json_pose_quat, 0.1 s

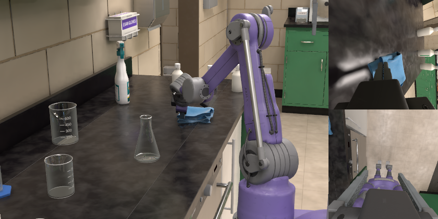R 348 39 370, 0 0 -100, 0 -100 0, 80. L 469 543 27, 73 20 -65, 67 -1 74, 2. Camera -1242 85 578, 91 28 -29, 29 -96 -2
{"right": {"position": [0.348, 0.039, 0.370], "rotation": [0.000, -1.000, 0.000, 0.000], "gripper": 0.080}, "left": {"position": [0.469, 0.543, 0.027], "rotation": [0.220, 0.615, 0.670, 0.353], "gripper": 0.002}}

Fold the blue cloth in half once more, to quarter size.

{"right": {"position": [0.348, 0.039, 0.369]}, "left": {"position": [0.469, 0.543, 0.026], "rotation": [0.219, 0.612, 0.672, 0.354], "gripper": 0.017}}
